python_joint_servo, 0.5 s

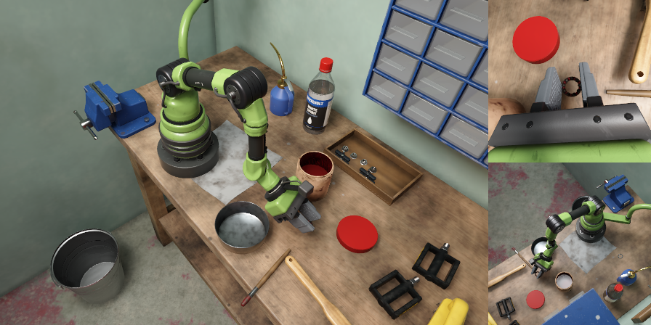R joints 41 62 114 -1 -58 -162, 340 -243 70, 73 -34 -59, -43 -90 -1, 27. Camera 233 -723 795, -6 67 -74, 100 10 0
arm.servo_j([0.715, 1.086, 1.984, -0.020, -1.012, -2.833])
arm.gripper.move(0.027)

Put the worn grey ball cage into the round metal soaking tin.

arm.servo_j([0.781, 0.841, 2.272, 0.195, -0.813, -2.881])
arm.gripper.move(0.000)
